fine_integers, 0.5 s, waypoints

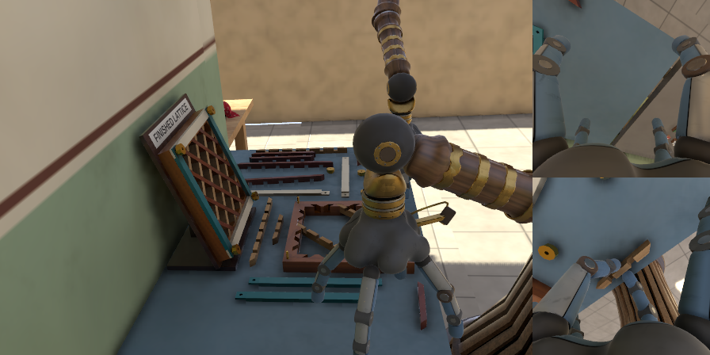R 375 -222 25, 0 0 -100, -100 -2 0, 11, tips 0 -15 179, 143 0 161, 0 16 179, -146 0 157. L 479 562 170, 0 0 -100, -94 34 0, 195, tips 0 110 179, 110 0 179, 0 -110 179, -110 0 179. Base. Camera 527 1216 713, 16 -89 -42, -99 -14 -9
37465,-22235,2545,22446,-21948,3,1146,0,-1495,17881,14258,10,16067,-20,1612,17883,-14610,-8,15720,47926,56155,16976,18064,-25702,-51,19540,0,10972,17884,10983,1,17879,-1,-10982,17880,-10982,2,17879,0,0,0

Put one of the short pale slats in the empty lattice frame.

37385,-22216,2333,22446,-21963,-1,0,0,-149,17151,13897,10,16368,-20,-316,16797,-13846,-8,16335,47910,56168,16971,18066,-25704,-50,19540,0,10972,17884,10983,1,17879,-1,-10982,17880,-10982,2,17879,3,-4,1
